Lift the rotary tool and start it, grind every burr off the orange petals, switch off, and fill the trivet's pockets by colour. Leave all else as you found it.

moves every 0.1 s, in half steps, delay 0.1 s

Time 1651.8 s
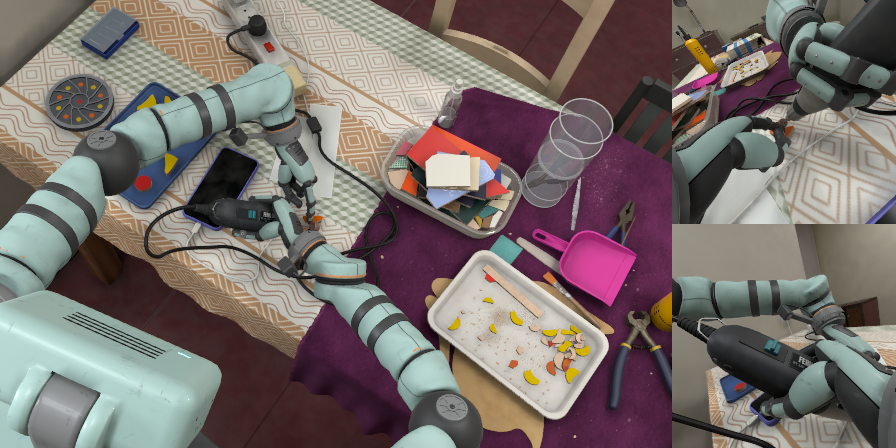C564 R486770379410541516508480598014t512514606i521547604m505533591e555733289 L504786396474592472414491550000t527435579i524408602m504466553e440730379

hold
R503496500500500500500
hold
R500498500 Li494512503
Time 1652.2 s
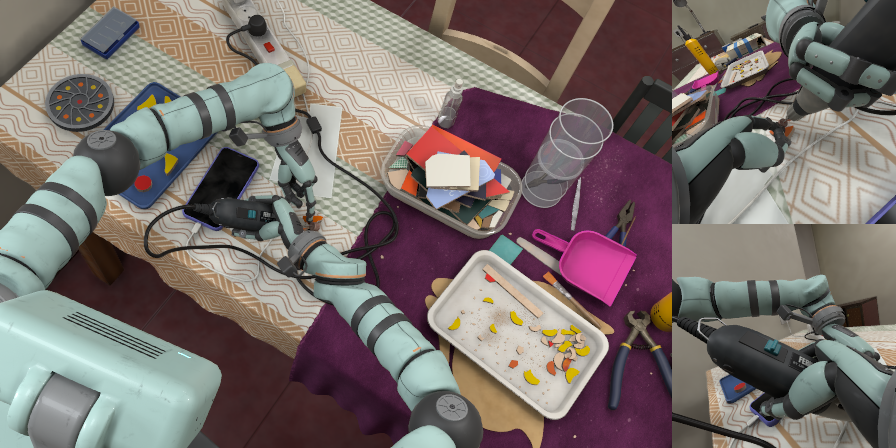C564 R486770379410541516509481598014t512514606i521547604m505533591e555733289 L504786396474592472414491550000t527435579i524408602m504466553e440730379

R500498500
hold
hold
R500496500
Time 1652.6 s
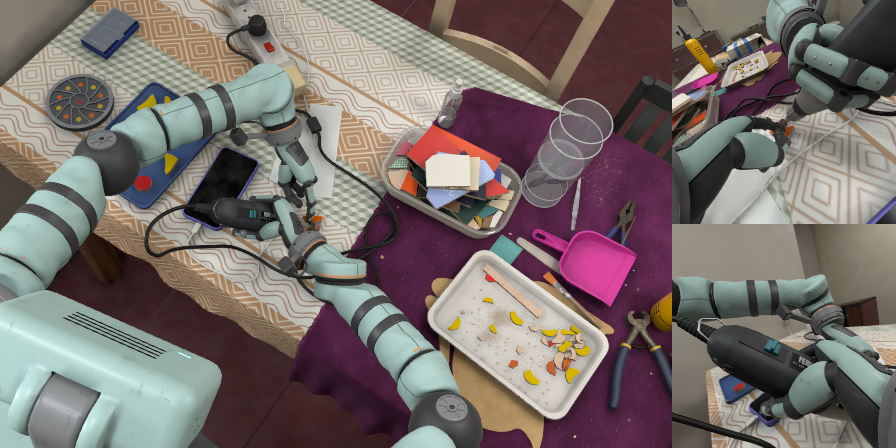C564 R486770379410541516509481598014t512514606i521547604m505533591e555734289 L504786396474592472414491550000t527435579i524408602m504466553e440730379

R501496502500500500500
Li494511503
R500496500
hold
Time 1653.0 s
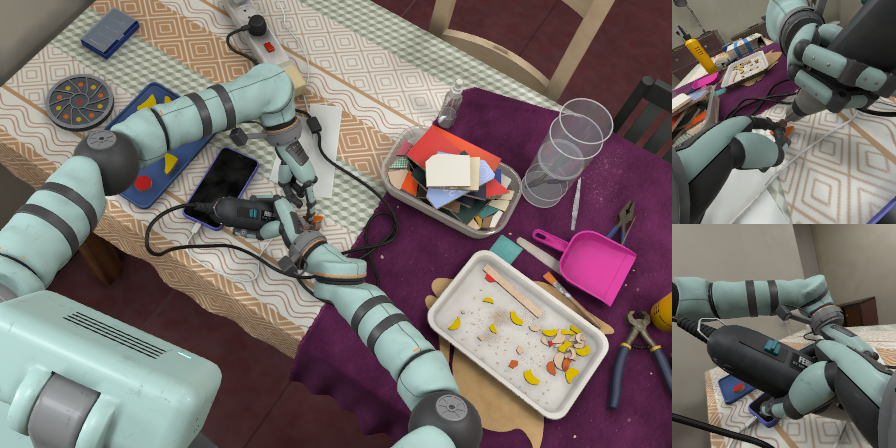C564 R486770380410541516509481598014t512514606i521547604m505533591e555734289 L504786396474592472414491550000t527435579i524408602m504466553e440730379

hold
hold
hold
hold
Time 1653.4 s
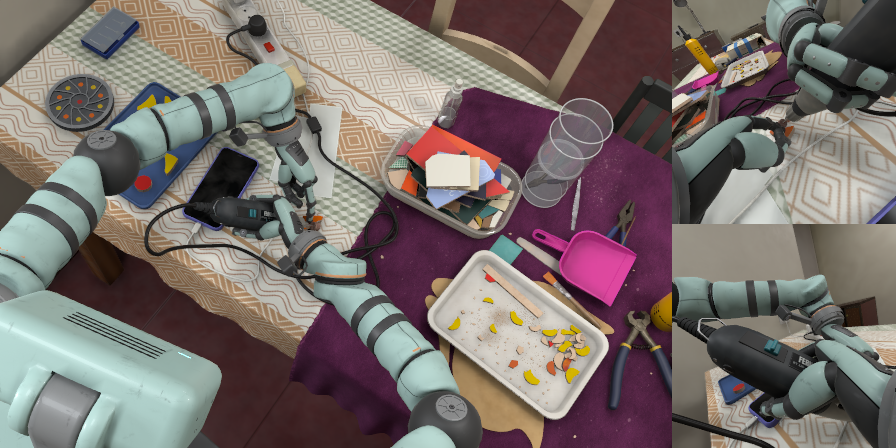C564 R486770380410541516509481598014t512514606i521547604m505533591e555734289 L504786396474592472414491550000t527435579i524408602m504466553e440730379

hold
hold
R500496500
Li494510503
